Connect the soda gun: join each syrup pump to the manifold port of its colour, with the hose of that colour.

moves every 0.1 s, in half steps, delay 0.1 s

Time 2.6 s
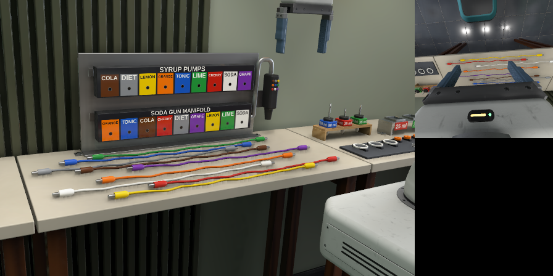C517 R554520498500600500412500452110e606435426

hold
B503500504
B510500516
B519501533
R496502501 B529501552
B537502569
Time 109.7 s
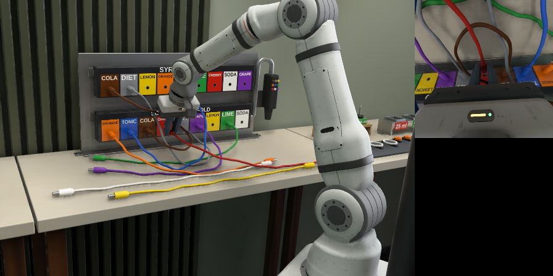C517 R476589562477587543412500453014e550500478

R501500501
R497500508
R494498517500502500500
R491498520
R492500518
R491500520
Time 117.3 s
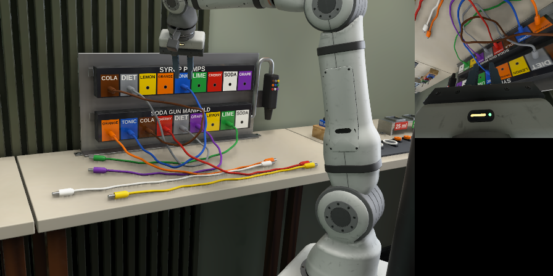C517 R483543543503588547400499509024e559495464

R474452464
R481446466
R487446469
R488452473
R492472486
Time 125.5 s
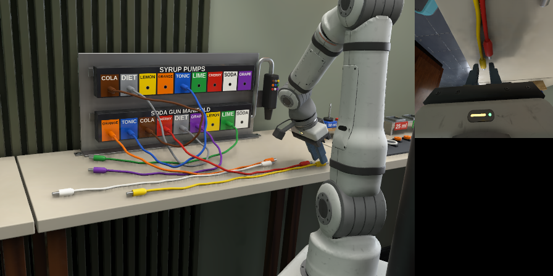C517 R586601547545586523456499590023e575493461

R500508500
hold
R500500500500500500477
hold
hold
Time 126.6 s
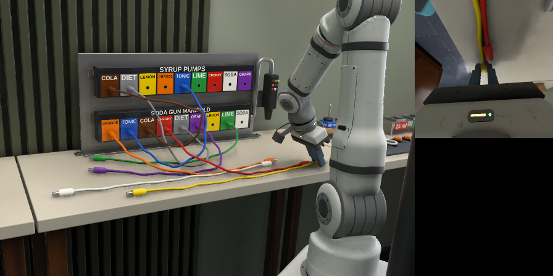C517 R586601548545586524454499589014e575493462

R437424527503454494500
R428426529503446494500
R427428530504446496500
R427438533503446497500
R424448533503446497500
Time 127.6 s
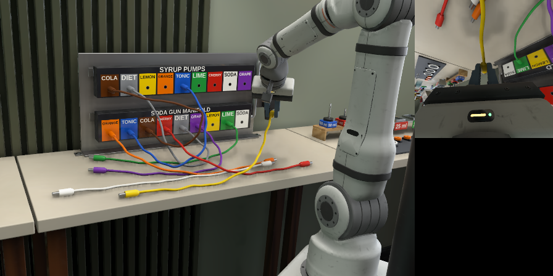C517 R548572562510583555401500517014e578493450

R411540534493444501500
R410550533492446500500
R413550533493448498500
R424546542494458500500
R439540549497472500500
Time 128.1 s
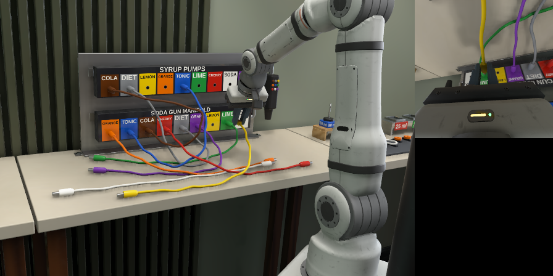C517 R524582571484586549406501467014e570494466

R458528551497486500500
R472518543
R488508525
R497502508501500501500
hold
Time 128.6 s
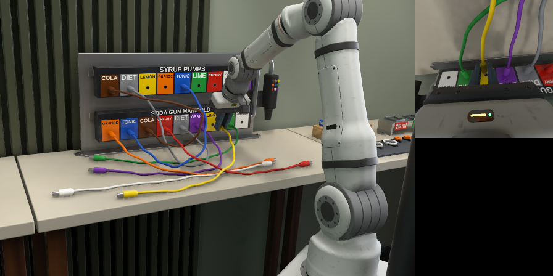C517 R514589583478587544411500455014e563498481

hold
hold
R494500505499500499500
R490500512
R490502515499500499500
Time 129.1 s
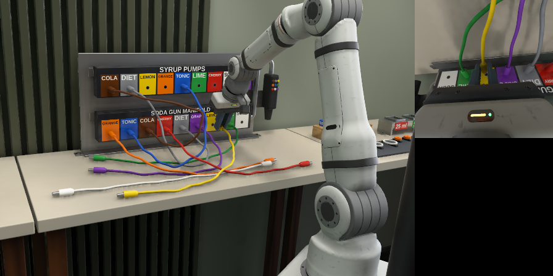C517 R513588583478587544411500455014e563498481

R490500515
R491500517
R491498522
R489498527
R488498531
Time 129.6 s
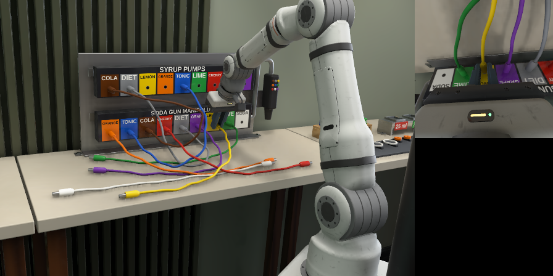C517 R510589587479588542411500455014e560500486

R485498536
R483498541
R485498536
hold
hold
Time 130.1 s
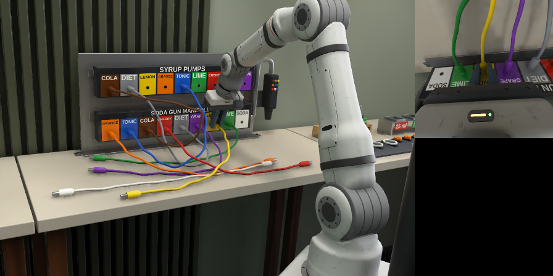C517 R510589588480590540411500454014e559501489

R486498532
R491498522
R495498513
R500498506
R503498500
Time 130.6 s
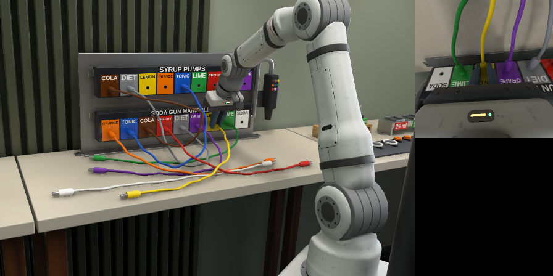C517 R510589588479588542411500455014e560500487

R503496497
hold
hold
R501498499500500500500
hold
hold
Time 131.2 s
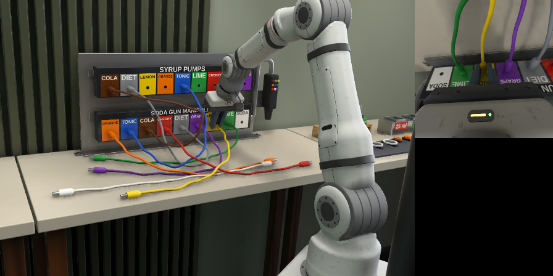C517 R510589588479588543411500455014e560500487

hold
R500498500
hold
hold
hold
R500500500500500500510
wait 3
R503492494
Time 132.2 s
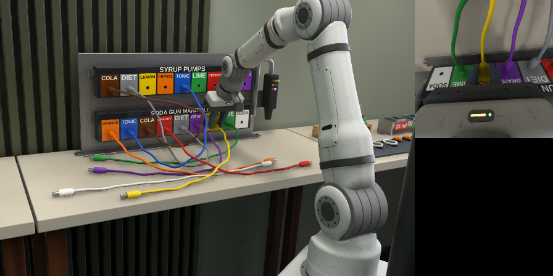C517 R510589588479588543411500455024e560500487

R509468483
R514444465501498501500
R512432439501488501500
R507432420500478500500
R501438402500468500500
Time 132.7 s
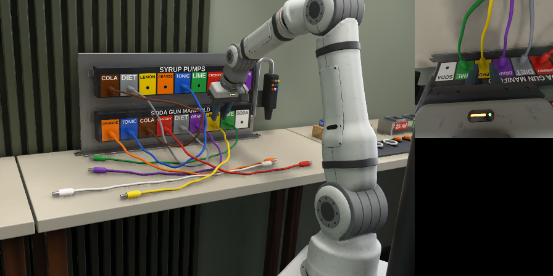C517 R512579581476587543413500451024e565497477

R497442392500464500500
R496444388500462500500
R495446389500460500500
R489452387499458499500
R481460383499456499500
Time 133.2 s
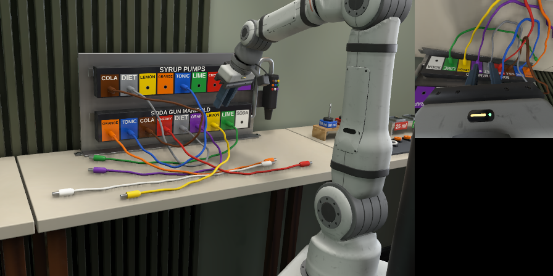C517 R512563552464587534433501426024e577493453

R469476380499452501500
R458492383499450501500
R445512390497450500500
R435528396497450500500
R428544406499454501500
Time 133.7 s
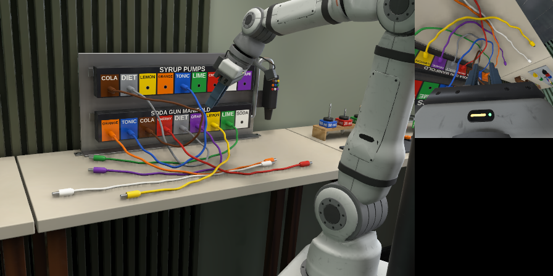C517 R503559521453587515471501404024e587494440

R423554416500456500500
R421564426500458500500
R418568431499458501500
R420570433499460501500
R418570434499462501500
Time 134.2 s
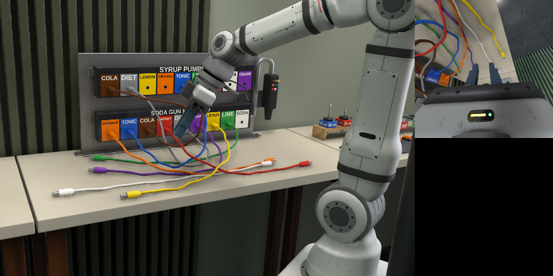C517 R483573499451587496511501401024e582493449

R420570435499462501500
R424568440499464501500
R436556450499470501500
R454540463500478500500
R476520481500488500500
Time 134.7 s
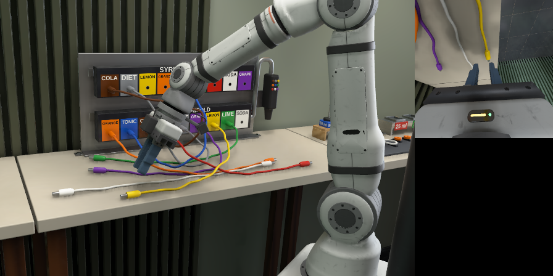C517 R463591482455587480543501410024e563494459

hold
hold
hold
R500506500
R504524496
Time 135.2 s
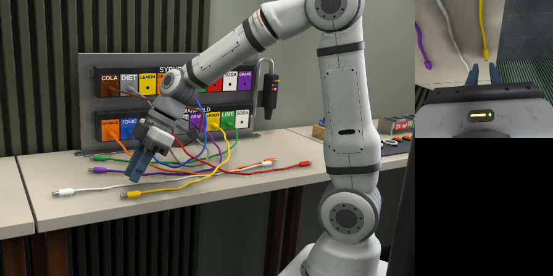C517 R460593480456587477547501412024e559495460

R506544492500498500500
R504548493
R503540497
R500522500
hold
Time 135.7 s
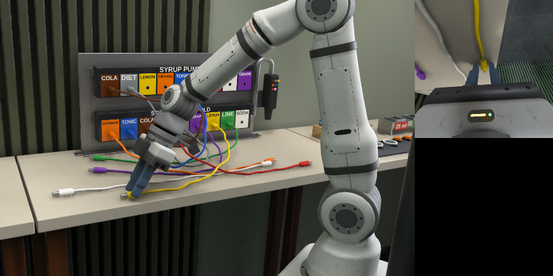C517 R461603478456587477548501412024e554496462

R500504500
R500504500500500500476
hold
hold
hold
hold
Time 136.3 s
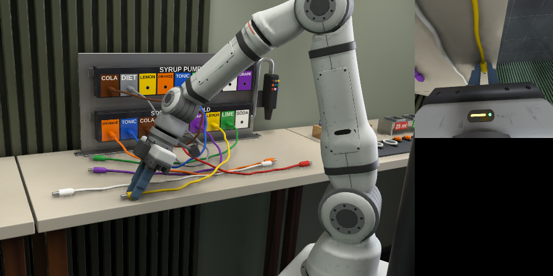C517 R461603478456587476548500412014e554496462

hold
R497472506500504500500
R497436511501512501500
R498408521501526501500
R498398535500540503500
